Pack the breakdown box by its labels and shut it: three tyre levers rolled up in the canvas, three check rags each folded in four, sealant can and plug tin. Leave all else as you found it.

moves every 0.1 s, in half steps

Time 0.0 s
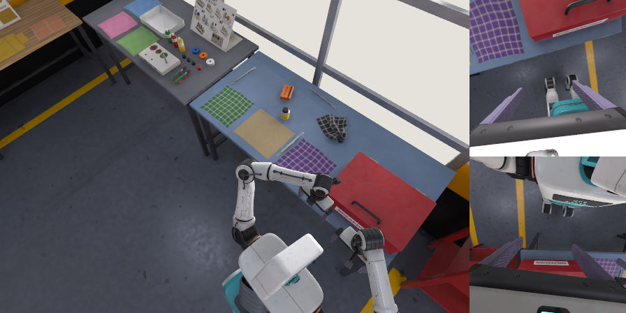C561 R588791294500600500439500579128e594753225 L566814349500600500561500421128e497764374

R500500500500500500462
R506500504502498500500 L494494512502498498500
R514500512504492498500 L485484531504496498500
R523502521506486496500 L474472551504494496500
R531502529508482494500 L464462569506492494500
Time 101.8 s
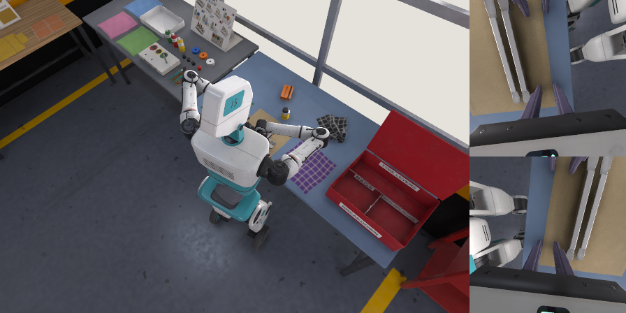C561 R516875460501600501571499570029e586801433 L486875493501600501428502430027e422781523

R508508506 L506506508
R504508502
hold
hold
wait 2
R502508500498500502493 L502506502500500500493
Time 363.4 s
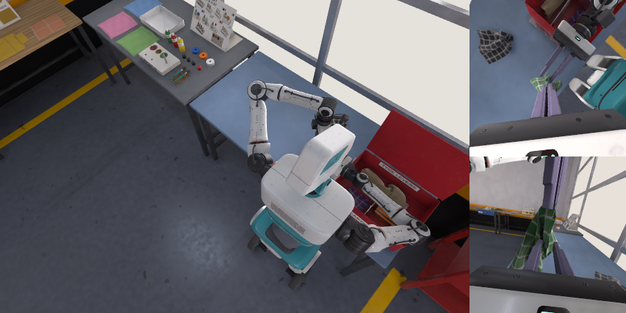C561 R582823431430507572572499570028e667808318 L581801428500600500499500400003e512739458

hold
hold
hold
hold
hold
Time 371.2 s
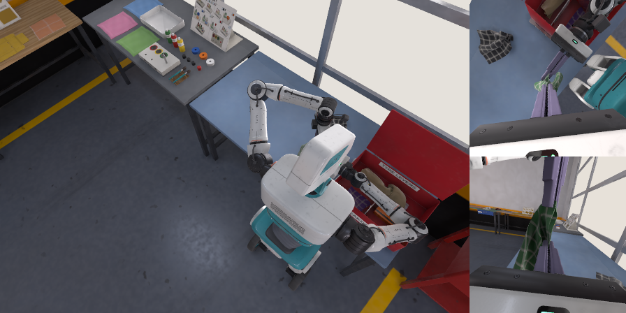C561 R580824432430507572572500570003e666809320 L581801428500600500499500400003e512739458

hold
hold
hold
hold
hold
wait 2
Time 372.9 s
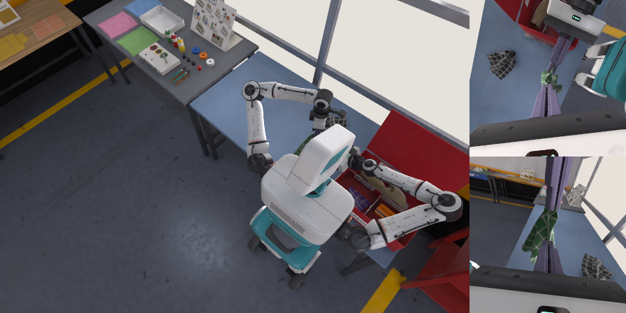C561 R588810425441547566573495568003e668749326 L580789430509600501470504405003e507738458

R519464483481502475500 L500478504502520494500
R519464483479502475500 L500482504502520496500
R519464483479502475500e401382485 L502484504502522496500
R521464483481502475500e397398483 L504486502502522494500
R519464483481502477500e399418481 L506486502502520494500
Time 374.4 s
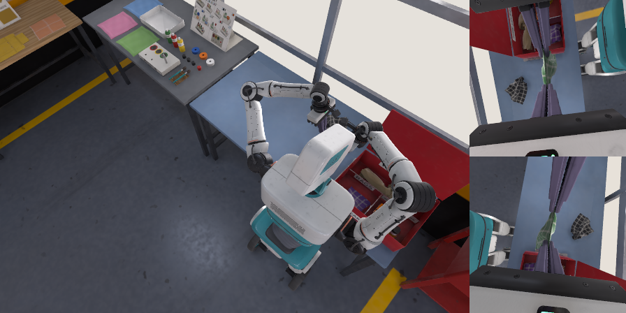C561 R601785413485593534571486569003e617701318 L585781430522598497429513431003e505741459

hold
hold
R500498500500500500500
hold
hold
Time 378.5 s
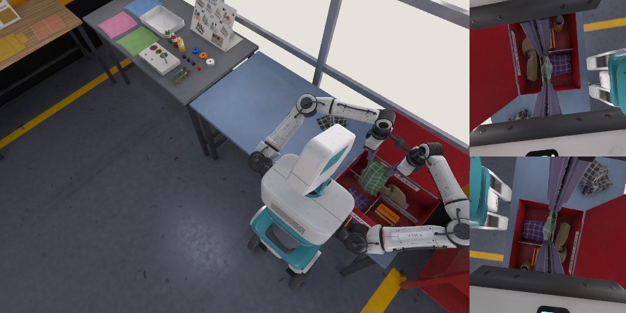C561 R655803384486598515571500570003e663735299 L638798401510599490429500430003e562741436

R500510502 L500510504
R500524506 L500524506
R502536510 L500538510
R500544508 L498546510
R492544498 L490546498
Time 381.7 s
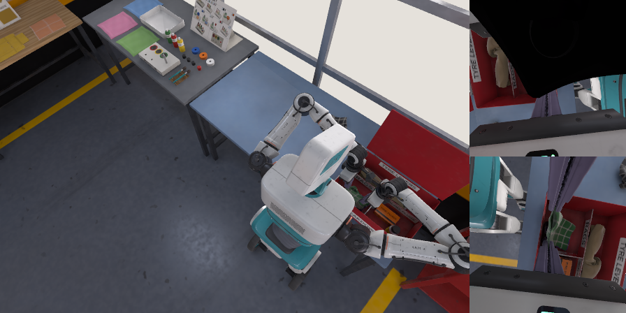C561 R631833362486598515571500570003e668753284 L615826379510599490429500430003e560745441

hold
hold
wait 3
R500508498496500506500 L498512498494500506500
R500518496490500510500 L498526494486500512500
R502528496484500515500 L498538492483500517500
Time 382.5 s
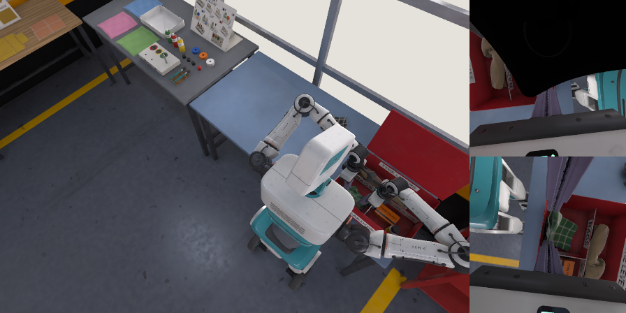C561 R631835362482598512571505570003e669754285 L615828378505599486429494430003e561748442

R502534494481500519500 L498546492479500521500e516552507
R504534494481500521500 L504548496477500523500
R508534498481500521500 L510546502479500521500
R514532504483500517500 L518540509485500517500
R518530509486500512500 L527534519490500510500
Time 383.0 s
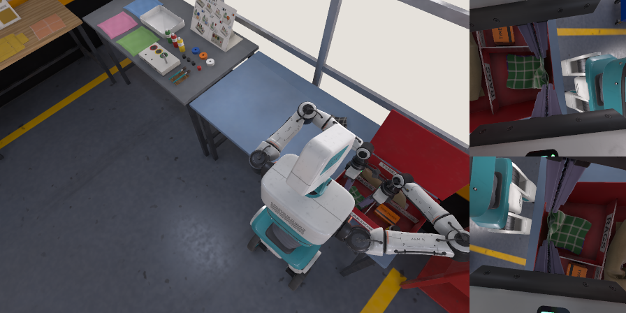C561 R633844361464593494568530567003e672757296 L617840378486593467433467434003e566764443

R522526513490500508500 L531530523494500506500
R527524517494500506500 L533528525496500504500
R527524519496500504500 L533528527496500502500
R527526519496500502500 L533528527498498502500
R525526519496500502500e501506534 L531528527498498502500
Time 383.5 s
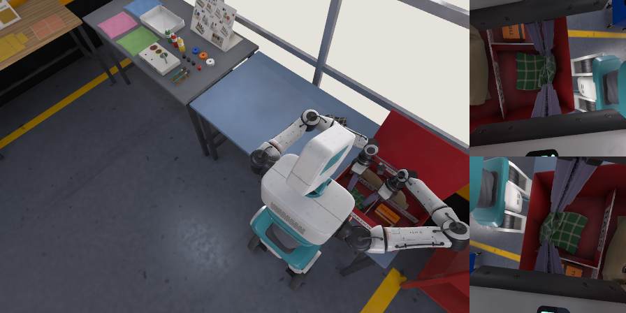C561 R640851366459590488566539565003e674762305 L626848385482591463434460436003e570774440

R525528519498502504500 L531530525496500502500
R523530519498502502500 L531532525498500502500e521522473
R519530517498500502500 L529532523500500502500e521522471
R517530515 L527532521e519520471
R514530512 L523530519
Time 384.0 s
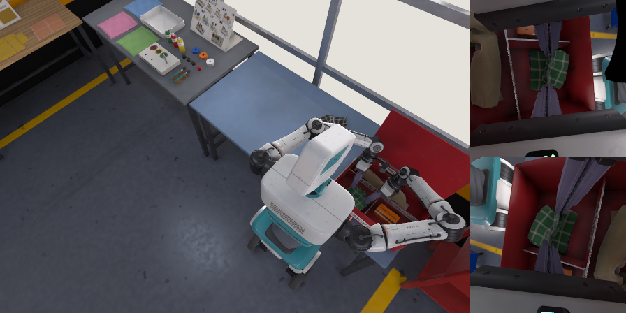C561 R645859371456589486565542563003e674766313 L634857391479590461435457437003e575781433

R510524510 L519524515
R508518508 L512520512
L506510508
R502502500
hold
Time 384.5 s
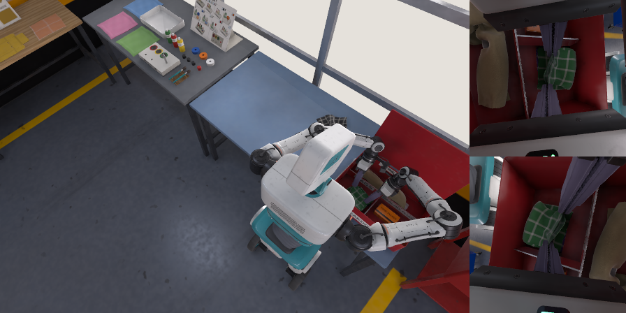C561 R647863372456589486565542564003e674768315 L636861394480590461435458437003e577784429

hold
hold
hold
R500504502 L506506510
R502506504 L509510516
L506508512
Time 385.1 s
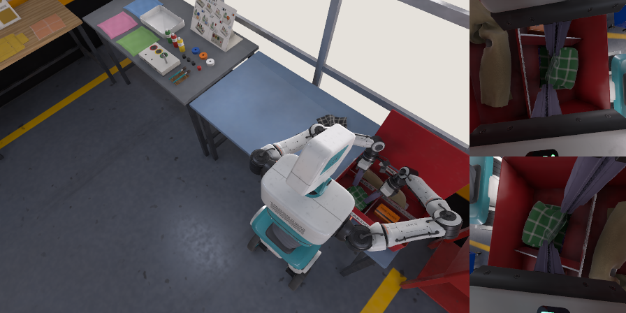C561 R647864372456589487565542563003e674768316 L637862395480590461435458436003e578785428

L502504506
hold
R500500498
R500500498498500500525 L498502502500500500525
hold
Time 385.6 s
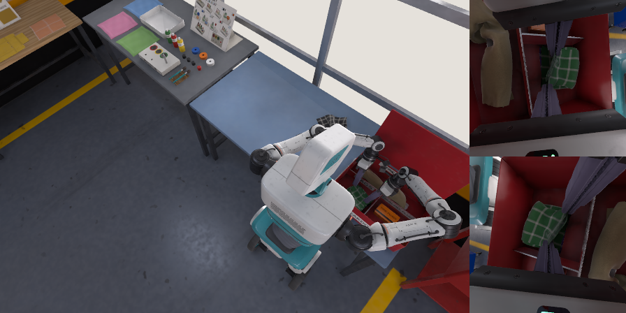C561 R647864373456589486565542563003e674768316 L638862396480590460435458437003e578785427

hold
L500500502
hold
hold
L500500500
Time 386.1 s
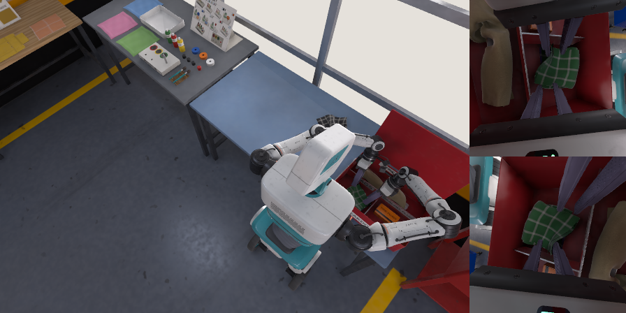C561 R647864373456589486565542563028e674768316 L638862396480590461435458437028e578785427

hold
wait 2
R508486508 L506484508
R519470517502500500500 L513466516502500500500
R523452523504500496500 L511448518506500496500
R521438521508500492500 L503434518512500490500
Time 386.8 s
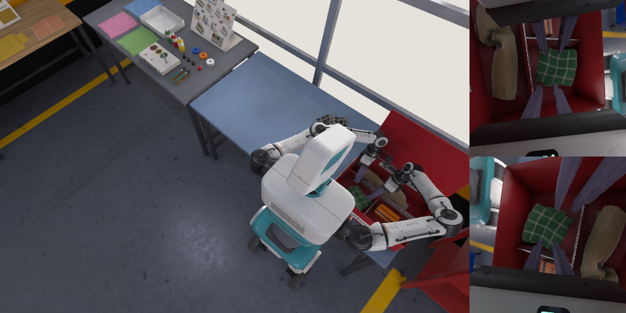C561 R651856376458590488566539564028e674766316 L640854399482591464434461435028e578782428

R515428518516500485500e500478488 L493428518515500483500e462426561
R506426512519500481500e494450452 L484428511517500479500
R502424506523500477500 L478428507519500479500
R502426506521500477500 L476430507519500481500
R500442506515500483500 L482446507516500485500
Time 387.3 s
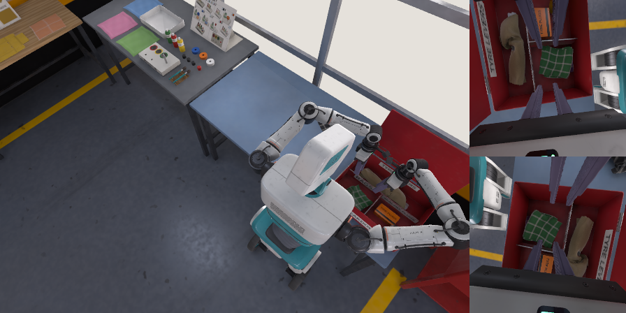C561 R653836379476597505571514569028e672754304 L635834403501598481429487430028e566761442

R502462506512500490500 L490464504510500490500
R502482504 L494484502504502496500
R500494500 L498496500
R500500500500500500500 L500500498
hold
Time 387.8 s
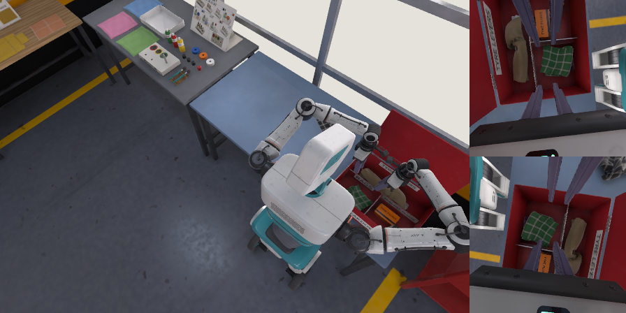C561 R653832380479597509571509569028e671752300 L634831403504599484429491430028e563756444

hold
R490498502506500506508 L487500520502494498540
R480496507512500512500 L471500545502486498540
R470494513521500515500 L456496565502478496540e437484544
R464490515527502519500 L447496580504474494540e422482549
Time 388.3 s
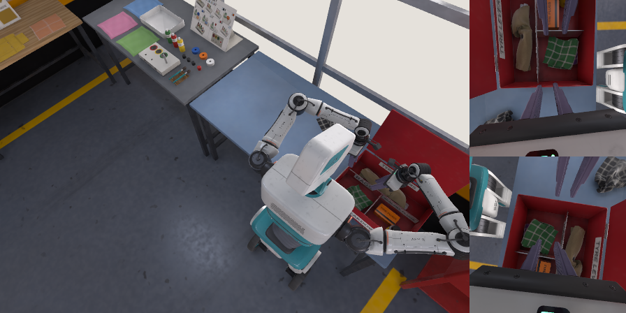C561 R648831382471593521571507570036e672755295 L627831414508599487438495422040e555755450

R460488515527502523500 L443496586504474494540e414484547
R462488515527500523500 L445498586504474496519e417490539
R462488515529502521500 L449500590504470496500e419496533
R462488513529502523500 L455502592502468496500e425500527
R462486513529500523500 L471506593502468498500
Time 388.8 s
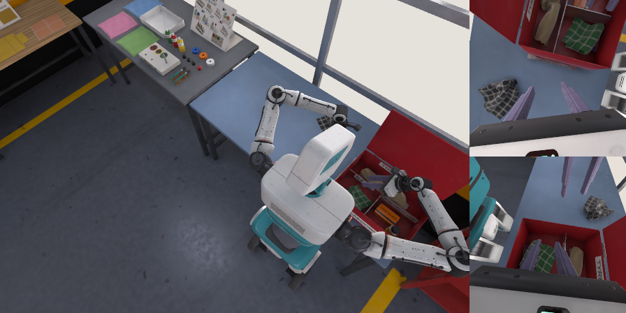C561 R638828386453577544571503570036e671764283 L613831439517598493462500408070e532752461

R464486515527500523500 L487512594502466500500
R464488515527502523500 L493514594500464500500
R460488515529502523500 L493516592500464498500
R453488518527502523500 L495514592502464498500
R449490520525500523500 L495514592502464498500e494504502
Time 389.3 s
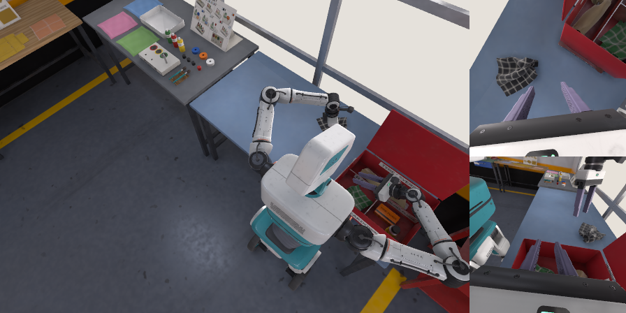C561 R626824390440551561572500570036e669773276 L612834464519598499495500400070e525757464

R447492522525500525500 L495514592500464498500
R447494524527500525500 L495514592500464498500
R449494522525500523500 L495514584502466500500
R455494518521500521500e505532516 L496512574502470500500
R464494513517500515500e502528512 L496508560502478498500
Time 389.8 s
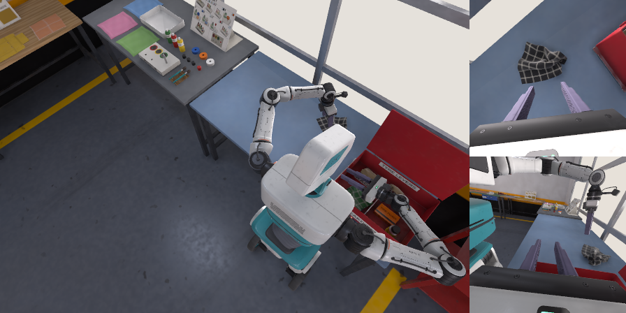C561 R613823396432523569571500570036e670782279 L610838487519598505526500403070e525760464

R474496511512500512500 L496506546502484498500
R486498504 L499502526502490500500
R496500500502500502500 L500502506
R500498500
hold
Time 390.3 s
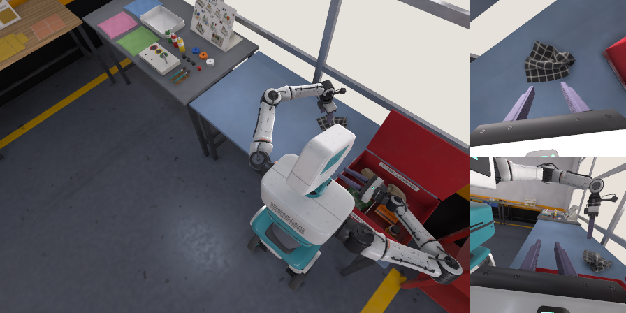C561 R610823397431518570571500570036e670786280 L610839492519598507532500405070e526761464

L500500500500502500476
L502502500500508500500
L502504498500516502500
L502504496502526504500
L504504496502534506500
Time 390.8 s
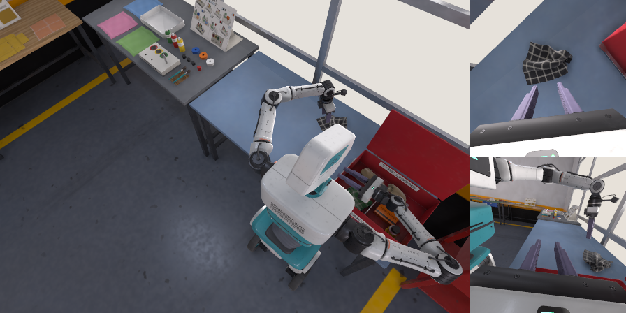C561 R610822397431518570571500570036e670786280 L610839491518598505516502401046e527762464

L504506496502536506500
L504508496502536506500e518502495
L502506498502536506500
L502504498502536506500
L502506496502536506500
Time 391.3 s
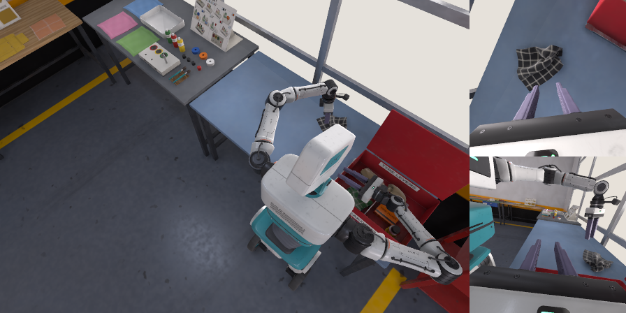C561 R610822397431518570571500570036e670786280 L611841490513599501481503402046e532764463

L502508496502536506500
L502508498502534506500
L502506498502534506500
L504504498502536506500
L502506498502536506500
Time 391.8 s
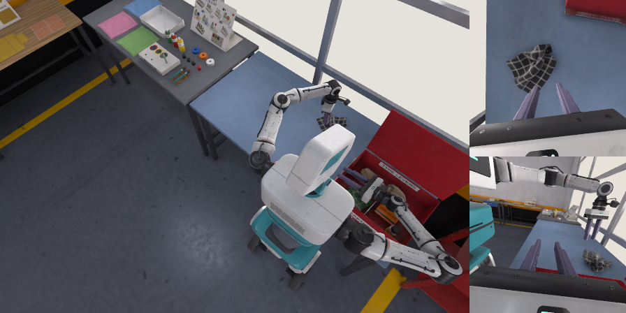C561 R610822397431518570571500570036e670786280 L612843489508600499449503414046e537766462

L502508498502536506500e522502493
L502506498502536506500e520496491
L502504498504536506500
L502506496504536506500
L502506498502534506500
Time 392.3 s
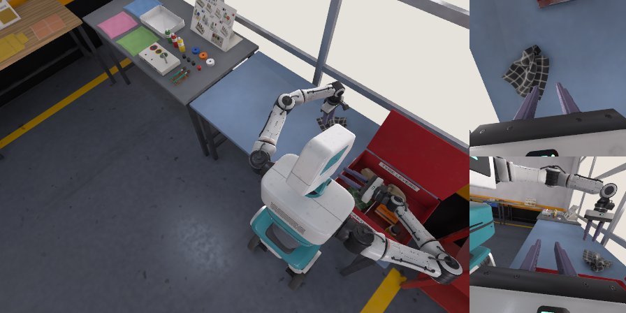C561 R610822397431518570571500570036e670786280 L612844489502600500425501434046e542767460

L504508500502534504500
L504510498502536502500
L504512498500536500500
L504512498500536500500
L506512498502536500500
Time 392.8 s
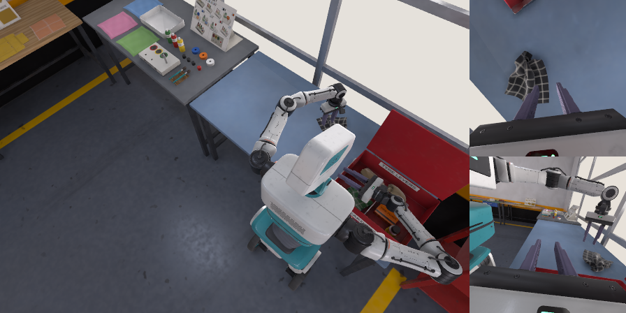C561 R610822397431518570571500570036e670786280 L613847488500600500406500467046e544769459

L506512498502536500500
L504512498502536500500
L504512500502536500500e506498498
L504510498500536500500e502502498
L506510498500536500500e502508498
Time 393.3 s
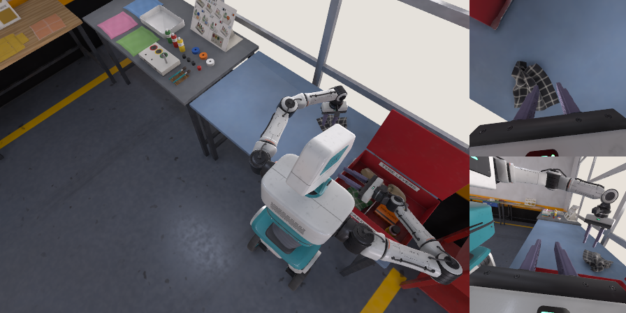C561 R610822397431518570571500570036e670786280 L615850488500600501400500498046e546771459

L504512498500536500500e502506498
L504512500502536500500
L506510498502536498500
L506512498500536500500
L504512498500536500500
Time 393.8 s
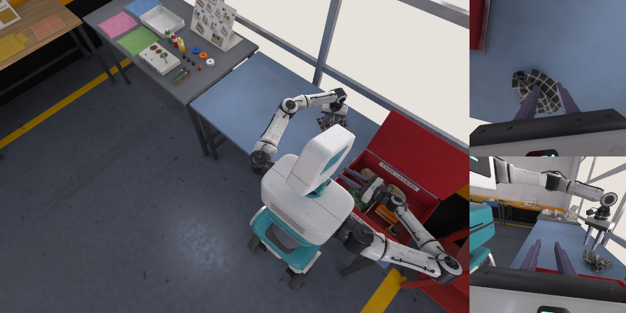C561 R610822397431518570571500570036e670786280 L616854487501600502407500536046e546773459

L504512498500536500500
L504512498502536500500
L506512498502536500500
L506512498502536500500
L504514498500536498500
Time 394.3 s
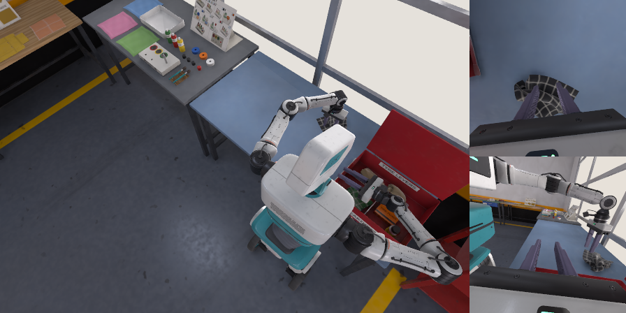C561 R610822397431518570571500570036e670786280 L617857486502600502425500566046e547776458

L504516498500536498500e500504500
L502526500500534500500
L502536498500530500500
L502538500500524500500
L500532502502516500500
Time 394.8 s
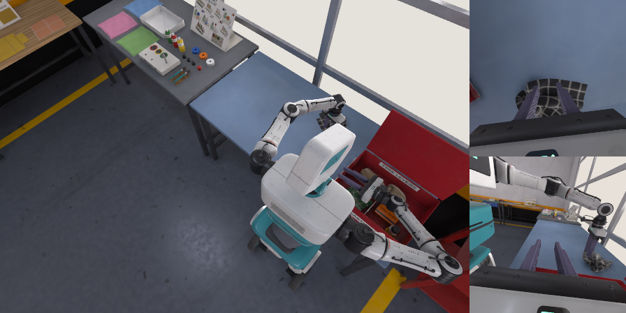C561 R610822397431518570571500570036e670786280 L618865486503600501446500584046e548780458

L500518500502508500500
hold
L500500500
hold
L500504500
L500516498498502500500
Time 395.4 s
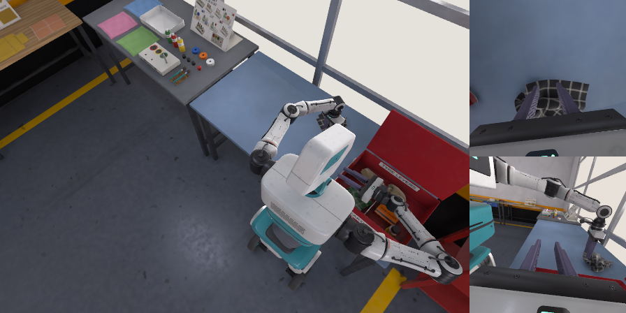C561 R610822397431518570571500570036e670786280 L618868486503600502448500585046e548781457

L502532498
L502538500500502500500
L502536500
L502522500
hold
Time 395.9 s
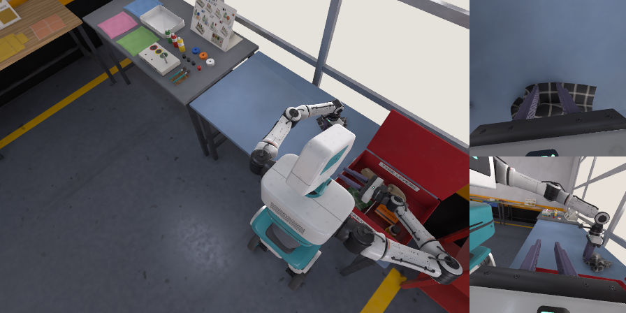C561 R610822397431518570571500570036e670786280 L618875486503600501449500586046e551786455

hold
hold
L500506500500500502493
hold
hold
hold
